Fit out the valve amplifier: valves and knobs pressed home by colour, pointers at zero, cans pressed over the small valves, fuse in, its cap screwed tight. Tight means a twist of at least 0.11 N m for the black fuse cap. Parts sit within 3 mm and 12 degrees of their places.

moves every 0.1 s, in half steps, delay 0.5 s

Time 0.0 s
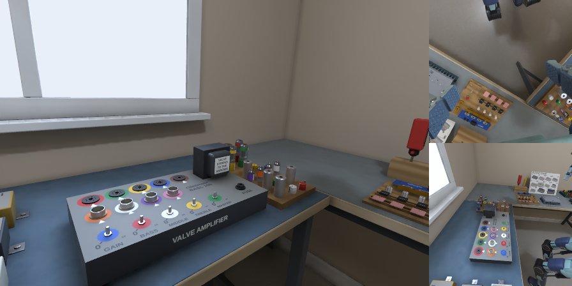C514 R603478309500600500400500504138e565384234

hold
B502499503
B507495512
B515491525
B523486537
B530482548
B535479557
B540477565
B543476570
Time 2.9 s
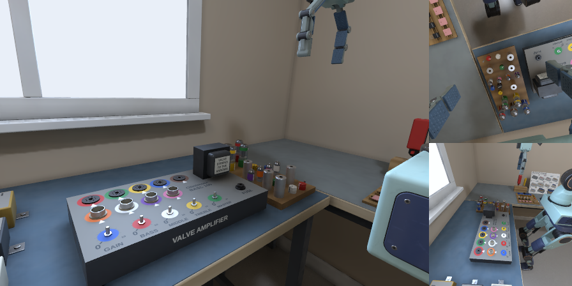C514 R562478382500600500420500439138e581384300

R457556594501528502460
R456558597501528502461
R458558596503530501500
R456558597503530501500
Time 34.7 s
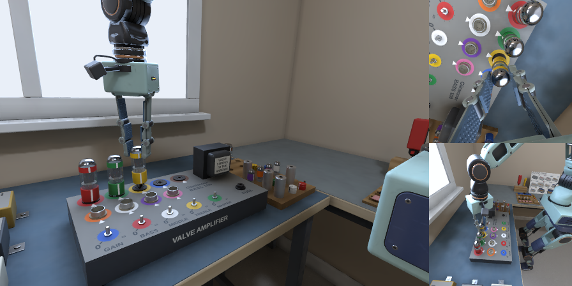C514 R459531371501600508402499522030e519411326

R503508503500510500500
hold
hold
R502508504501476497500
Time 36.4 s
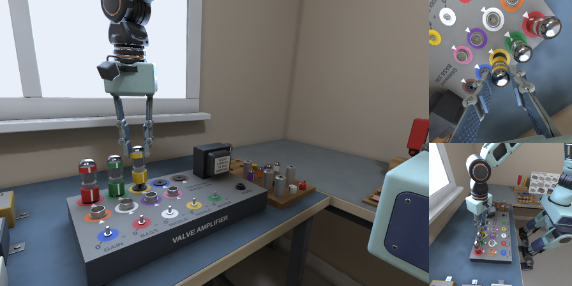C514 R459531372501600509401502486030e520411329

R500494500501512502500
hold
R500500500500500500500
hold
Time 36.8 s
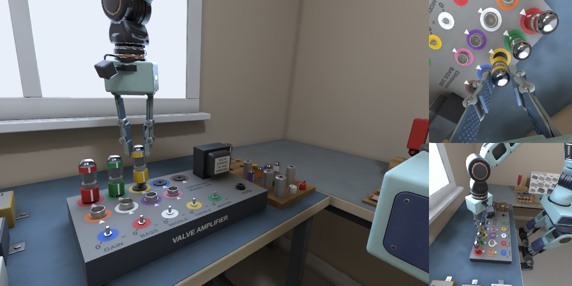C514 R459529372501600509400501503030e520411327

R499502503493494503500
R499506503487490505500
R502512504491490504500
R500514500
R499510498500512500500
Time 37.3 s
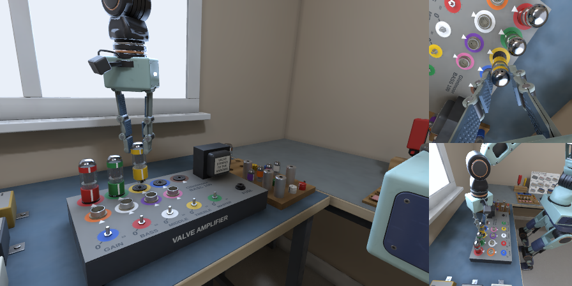C514 R459528372501600509400500509030e520410327

R500506500500530500500
R500506500500518500500
R500506500500496500500
R500506500500490500500
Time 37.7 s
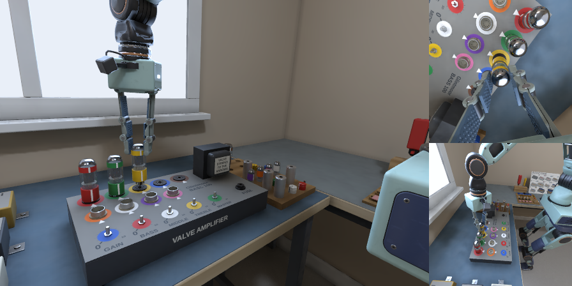C514 R459530372498600503400498503030e521411331

hold
hold
R500508500500492500500
R500508500500486500500
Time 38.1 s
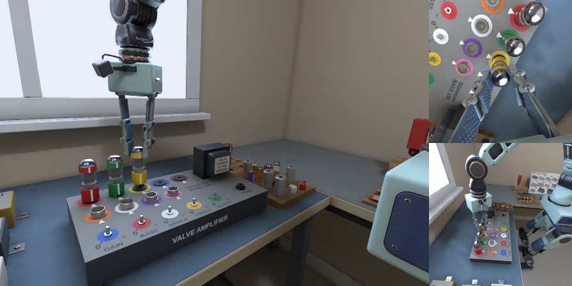C514 R459531372499600503401498514030e520412330

R500508500500490500500
hold
hold
R500508500500492500500
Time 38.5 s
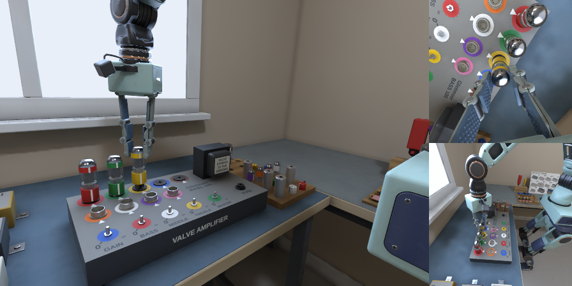C514 R459531372498600503401498511030e521412331

R500508500502488499500
R500508500502492499500
R500508500500496500500
R500500500
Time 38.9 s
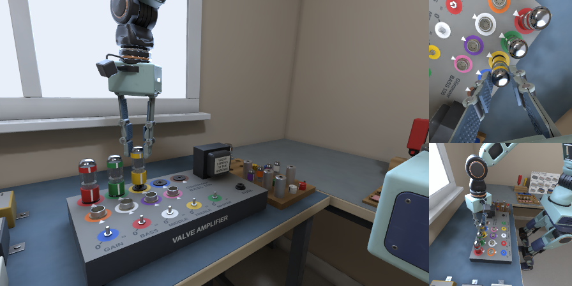C514 R459531372498600502400498505030e521412331

hold
hold
hold
R500508500
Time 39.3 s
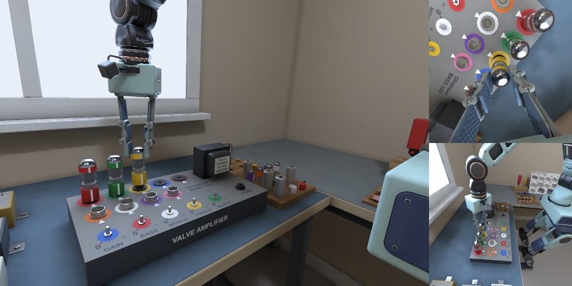C514 R459532372499600503400499499030e521412332

R500516500
R500520500
R500516500
R500524500
R500528500
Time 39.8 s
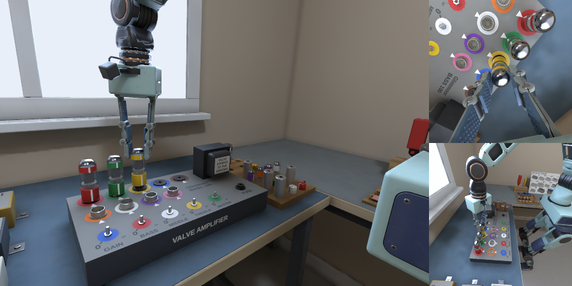C514 R459532372498600502400498498030e521412332

R500530500
hold
hold
R498514501
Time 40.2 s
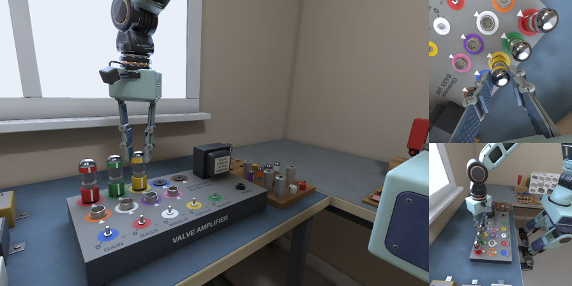C514 R459534372498600503400498498030e520413332

R498500501
R498498501
hold
hold
R498498501500500500510
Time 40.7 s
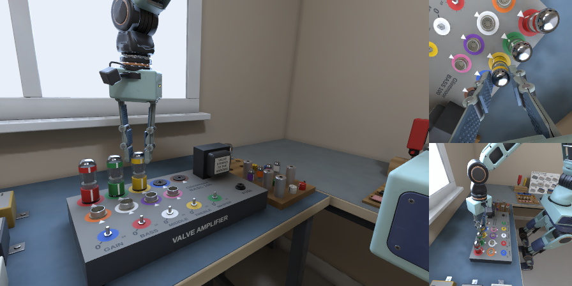C514 R459534372498600503400498498030e520413332

hold
hold
hold
R500490500
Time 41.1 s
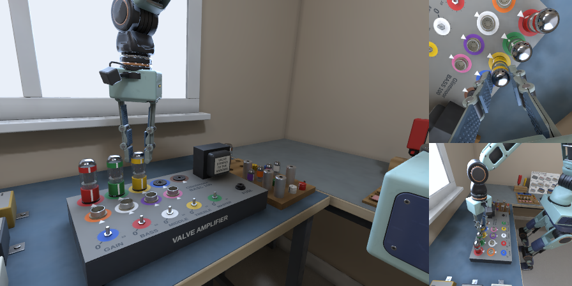C514 R459534372498600503400498498030e520412332

R500472500
R504450505500500500504
R510432513
R524438536500488500500
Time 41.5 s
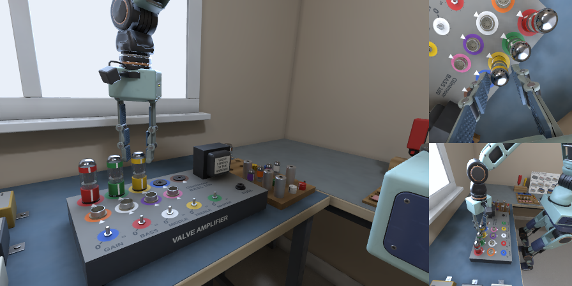C514 R459534372498600503400498498040e520412332

R543464566499470498500
R558490591499452498500
R566506598499438498500
R568512599499432498500
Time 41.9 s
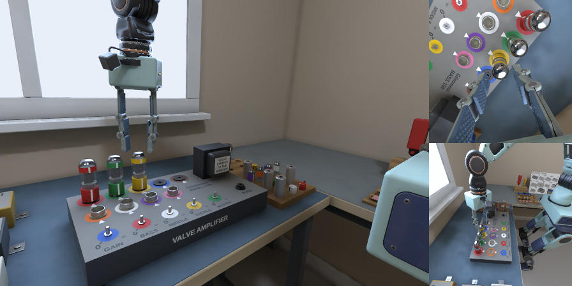C514 R460526373498600503400498498044e523410331

R567512602501430497500
R566514600502430499500
R567514602500428500500
R569514601499430498500
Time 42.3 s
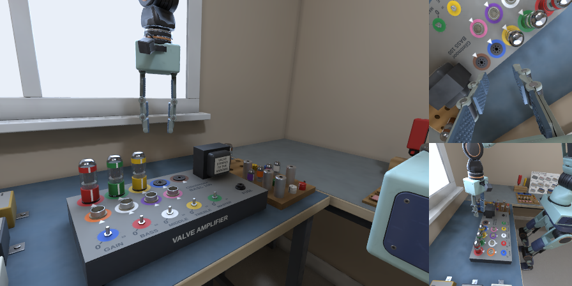C514 R470519388499600502404499472044e530407336

R569512601502430499500
R566516598500438500500
R563520593500450500500
R548532573500466500500
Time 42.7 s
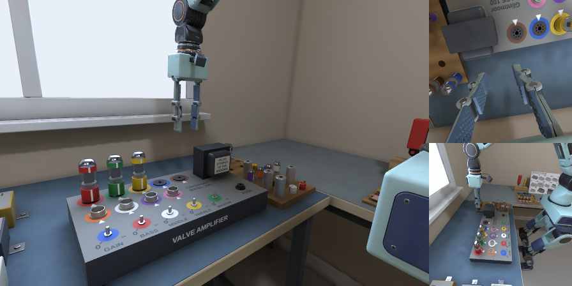C514 R485522409499600501431500427044e537410350

R526544541502484499500
R510544518
R502530506
R501514502
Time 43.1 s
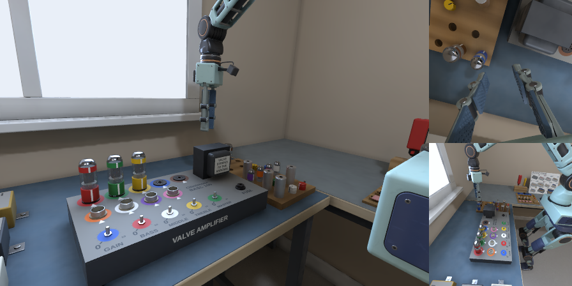C514 R500525431500600500474500404044e545418365

hold
R499502498
hold
hold
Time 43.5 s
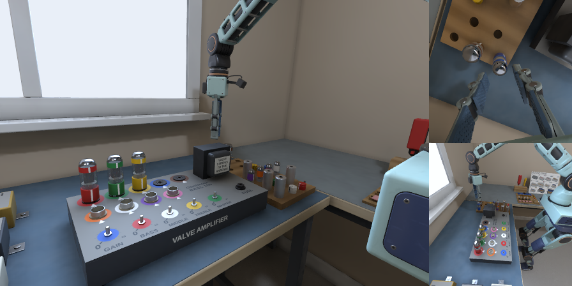C514 R505534439501600500485500401044e548427372

hold
R500518500
R500538500
R500552500
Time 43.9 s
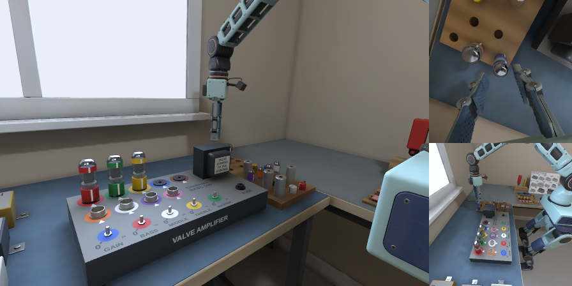C514 R505535439501600500485500401044e548427373

R499550503
R500542500
R500530500
R500520500
R500512500501500502475
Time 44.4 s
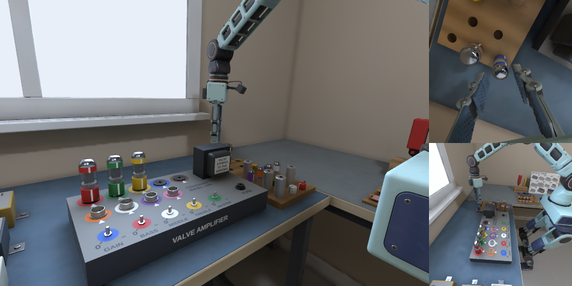C514 R505540439501600500485500401044e547430374

hold
R500500500
hold
hold
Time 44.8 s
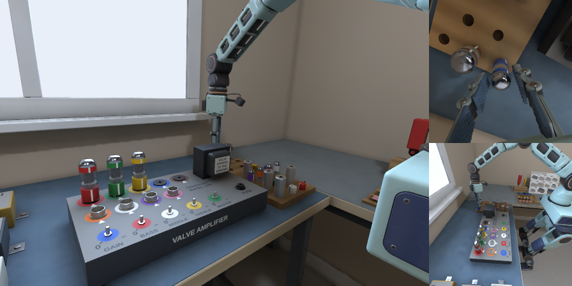C514 R505549439501600500485500401044e546434376

hold
R500498500
R500486500
R500468500
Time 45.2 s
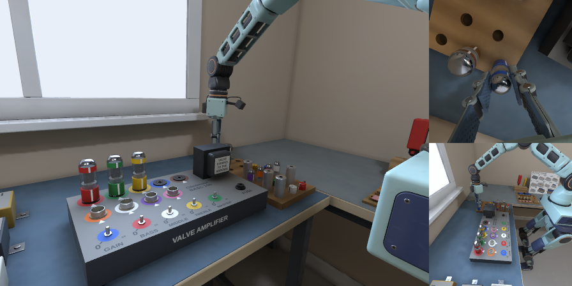C514 R505550439500600500485500401031e546434376

R500444500
R500424500
R498402496
R495390489
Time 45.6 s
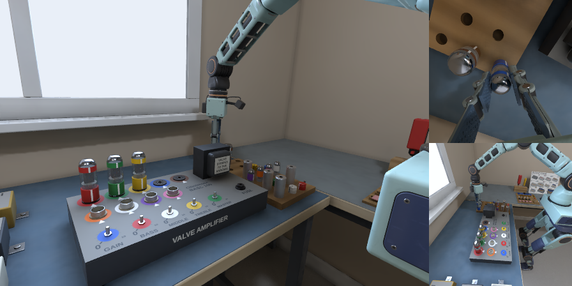C514 R505550439500600500485500401030e546434376

R481396465499496498500
R461414438499492498500
R446444414499490498500
R441468401497488499500
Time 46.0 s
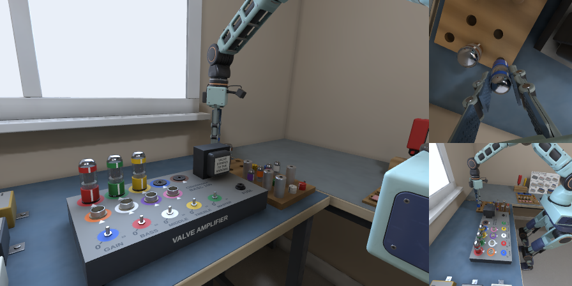C514 R505538439500600501485501401030e548428373

R439486398498488501500
R438496396498488501500
R438500396500488500500
R438502396500488500500
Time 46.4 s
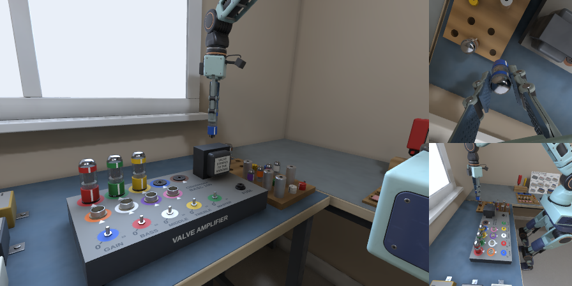C514 R501516432500600501487501401030e549416365

R439508398497488499500
R441518401497490499500
R454546422500492500500
R468570446e472520505
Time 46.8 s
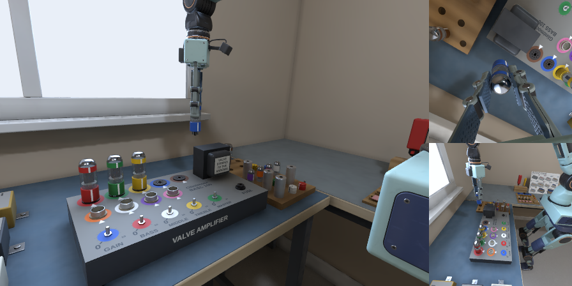C514 R487512410500600500496500400030e545408353

R485576476e477526518
R496566495e481524517
R500544500
R500522500
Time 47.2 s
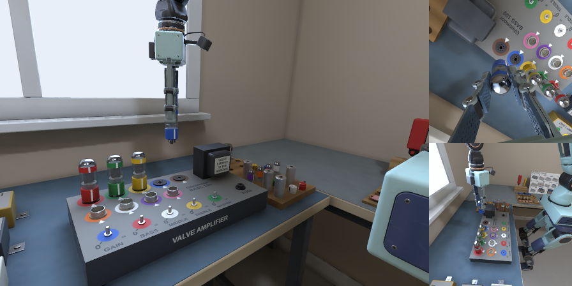C514 R472515385501600500506500400030e538406344

R500508500
hold
hold
hold
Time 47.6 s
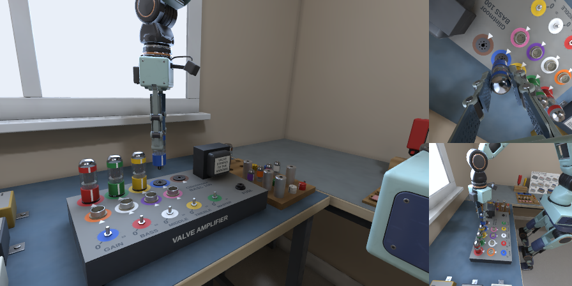C514 R469531380501600500507500400030e533411348

R504510498500494500500
R505520496500488500500
R503522497500488500500
R500516500
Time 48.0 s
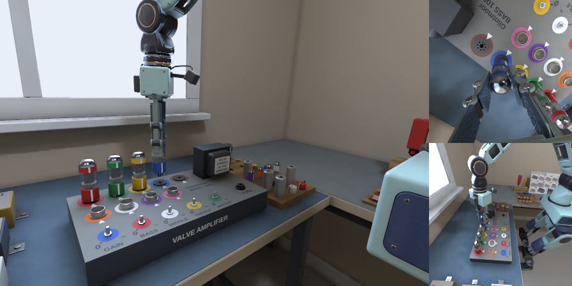C514 R469533380500600500507500400030e533412348

R499510503500514500500
R501508502500530500500
R500510500500518500500
R500510500500496500500
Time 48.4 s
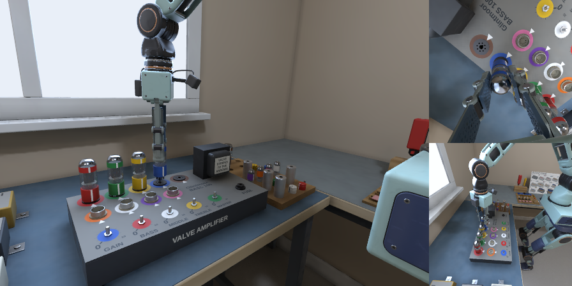C514 R470535380500600500512500401030e533412349

hold
R500498500500496500500
R500498500
hold
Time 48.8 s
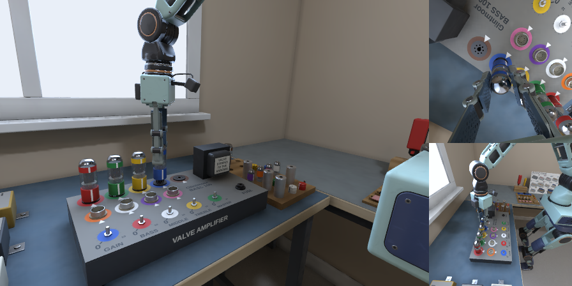C514 R470538380500600500501500400030e531413349

R500502500
R500508500
R500516500500498500500
R500518500
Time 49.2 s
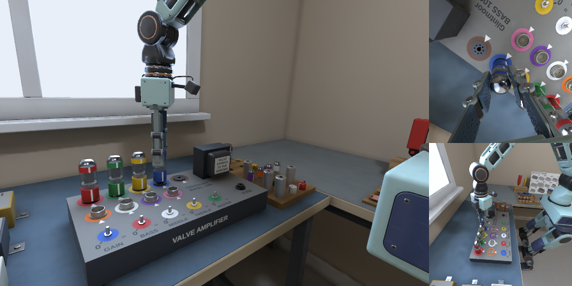C514 R470538380500600500506500400030e531414349

R500522500500498500500
R500528500
R500534500
hold
hold
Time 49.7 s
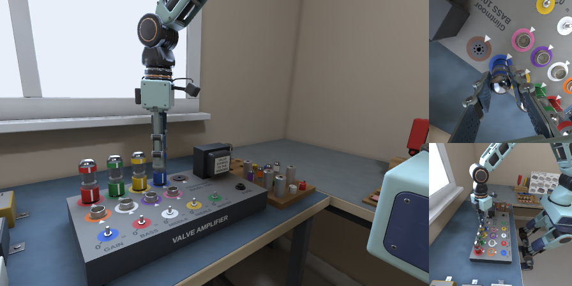C514 R470539380500600500507500400030e531414350

R501514502
R501500502
R501496502
hold
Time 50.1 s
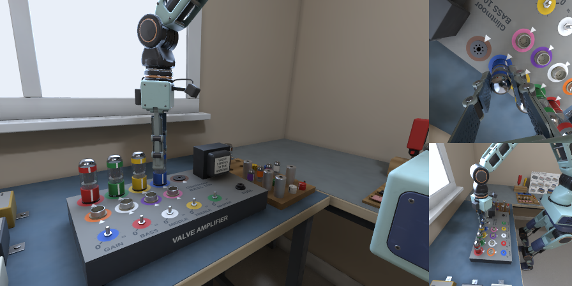C514 R470540380500600500507500400030e530415350

hold
R501496502500500500514
hold
hold
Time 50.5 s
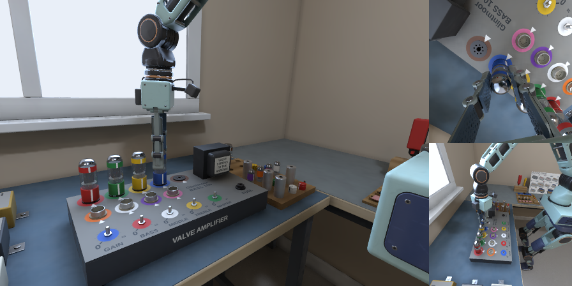C514 R470540380500600500507500400030e531414349

hold
hold
hold
R499490498
R499470498
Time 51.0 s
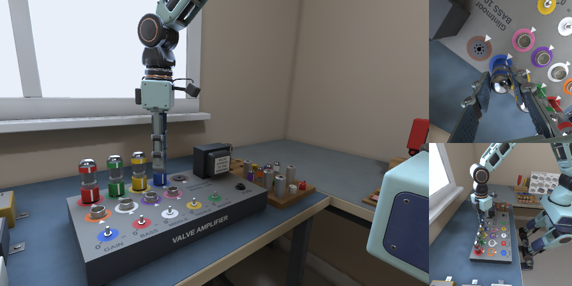C514 R470539380500600501507501400044e531414349

R501442502500500500505
R505414507
R517410525
R535430552
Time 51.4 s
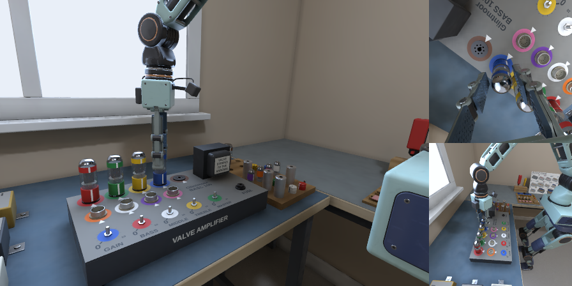C514 R470539380500600500507500400044e531414349

R553464580
R565496596
R571516605
R569524606
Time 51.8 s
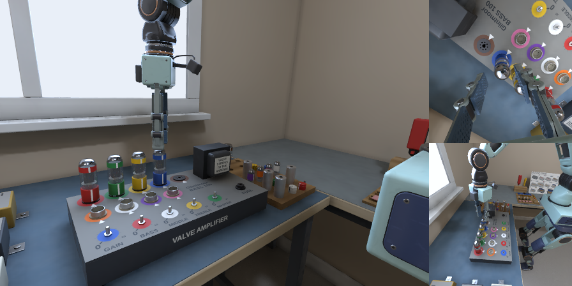C514 R471522382500600501507501400049e537407346

R571526605500502500500
R572526604
R569524601
R569524601
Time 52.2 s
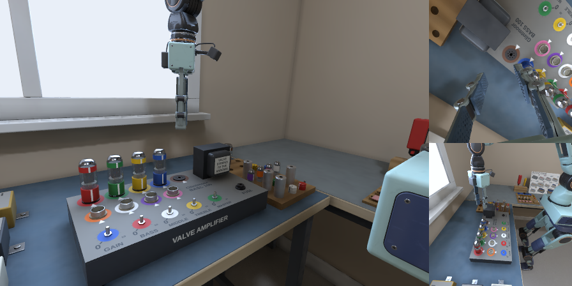C514 R483518399500600500507500400049e543406350

R567526602
R569528601502502499500
R557532584
R538540558
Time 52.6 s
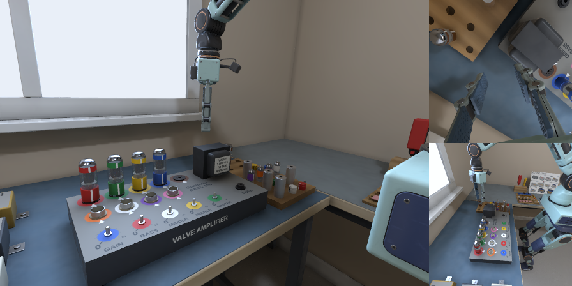C514 R500524424500600499506499400049e550415364

R519538529
R507528510
R501516502
hold
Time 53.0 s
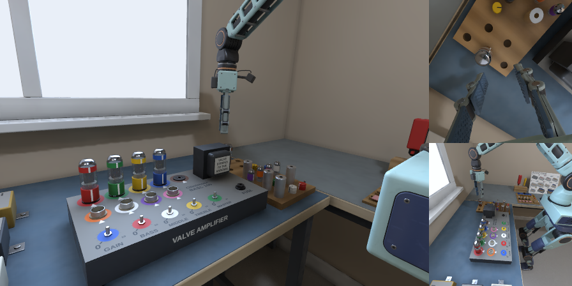C514 R513529443501600499506499400049e554424373

hold
hold
R500518500
R498536501
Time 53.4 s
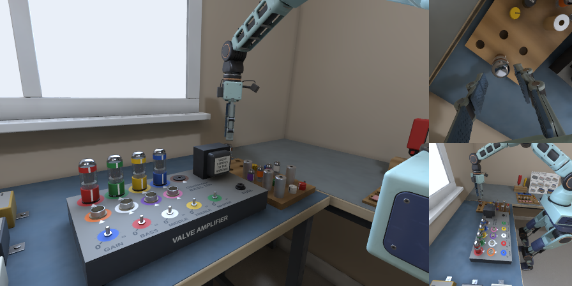C514 R517537449501600500506500400049e555432378

R498550501
R498548501501500502500
R499542498
R500530500
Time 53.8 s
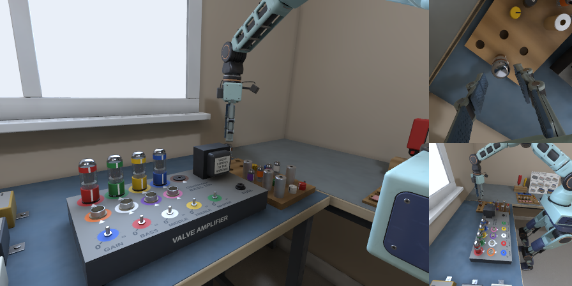C514 R517538449501600500506500400049e555432379

R500520500
R500510500500500500475
hold
R500500500
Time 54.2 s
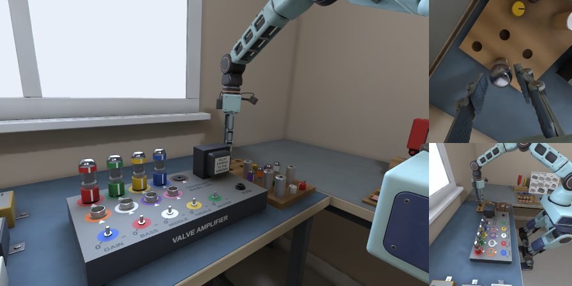C514 R517547449500600500506500400049e554437381

hold
hold
hold
R500498500
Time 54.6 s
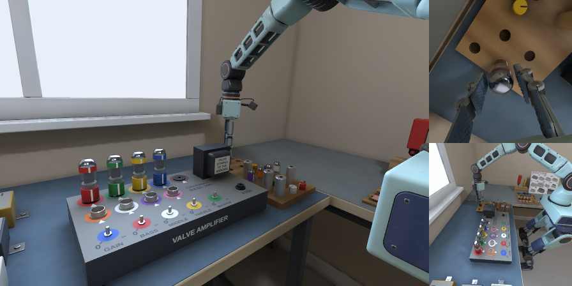C514 R517551449500600500506500400044e554439382

R500486500
R500468500
R500440500
R499420498
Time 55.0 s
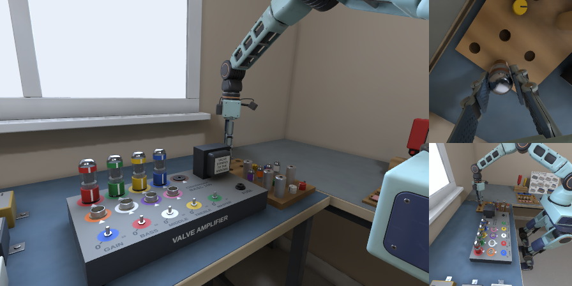C514 R517551449500600500506500400035e554439382

R497398493
R490388481
R472396455500496500500
R456418427499494498500
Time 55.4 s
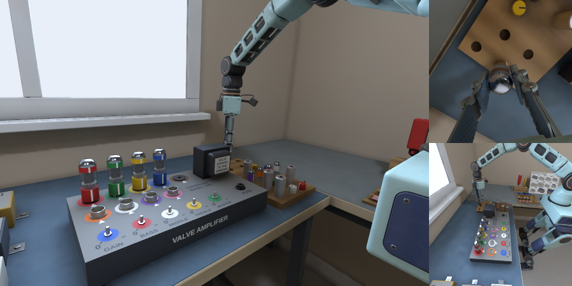C514 R517546449500600500506500400035e554437381

R446444408499492498500
R440464399497490499500
R438478394497492499500
R435482393498492501500
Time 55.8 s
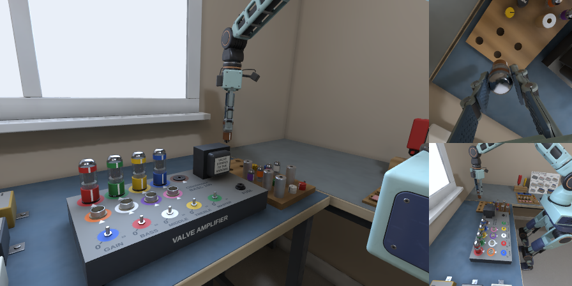C514 R515524446499600501506501400035e556426375

R435486393500492500500
R437490392500492500500
R438506394497492499500
R442526403497492499500
